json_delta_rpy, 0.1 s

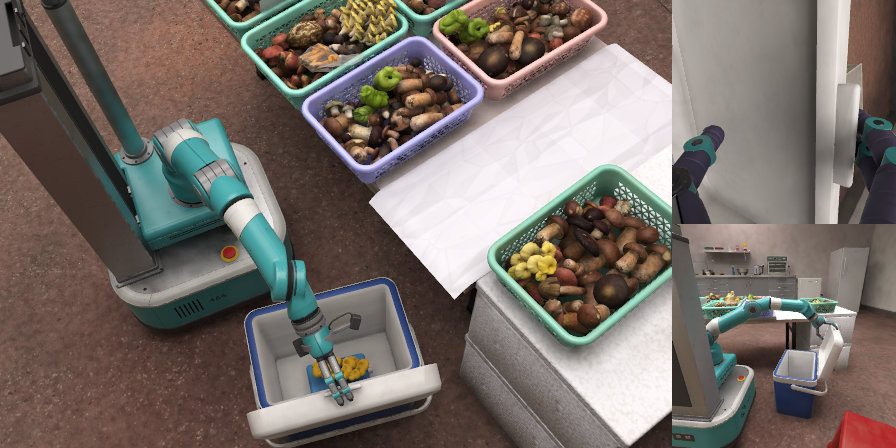R 194 -676 511, 11 -72 -69, -10 -70 71, 88, tips 0 -52 122, 10 51 123, -10 50 123. Camera 131 -1092 1773, 12 51 -85, 93 -37 -8

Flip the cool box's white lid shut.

{"arm": {"position": {"x": 1.8, "y": 15.1, "z": 3.3}, "rotation": {"roll": 0.2, "pitch": 0.0, "yaw": 0.0}}}
